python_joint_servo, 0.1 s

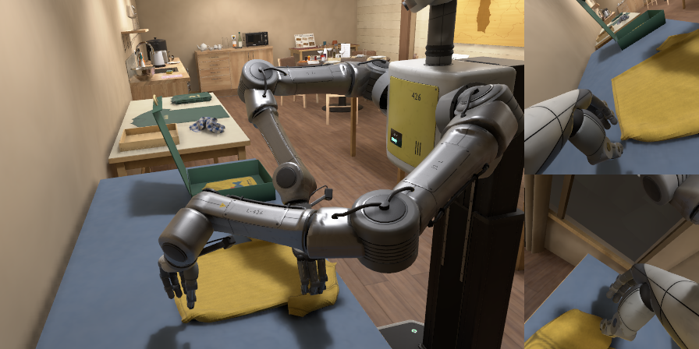R joints 98 19 -114 108 42 -19 59, 465 194 88, 0 -1 -100, 8 100 -1, 39, tips 14 23 134, 25 79 135, 7 78 135, -11 79 131. L joints 62 42 -56 75 94 -59 -37, 746 159 87, 0 0 -100, -31 95 0, 34, tips 14 -26 134, 25 -76 136, 6 -76 135, -11 -76 132. Torso joints 734. Base. Camera 714 928 649, -19 -91 -36, -97 22 -7
right.servo_j([1.713, 0.329, -1.981, 1.880, 0.738, -0.336, 1.034])
right.gripper.move(0.039)
right.move_thumb(0.014, 0.023, 0.134)
right.move_index(0.025, 0.079, 0.135)
right.move_middle(0.007, 0.078, 0.135)
right.move_ring(-0.011, 0.079, 0.131)
left.servo_j([1.077, 0.735, -0.985, 1.312, 1.636, -1.032, -0.644])
left.gripper.move(0.034)
left.move_thumb(0.014, -0.026, 0.134)
left.move_index(0.025, -0.076, 0.136)
left.move_middle(0.006, -0.076, 0.135)
left.move_ring(-0.011, -0.076, 0.132)
torso.move(0.734)
base.move(0.000, 0.000, 0.000)

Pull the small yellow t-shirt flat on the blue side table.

right.servo_j([1.705, 0.333, -1.976, 1.879, 0.728, -0.338, 1.034])
right.move_thumb(0.014, 0.024, 0.134)
right.move_middle(0.007, 0.079, 0.135)
left.servo_j([1.077, 0.735, -0.986, 1.313, 1.633, -1.029, -0.641])
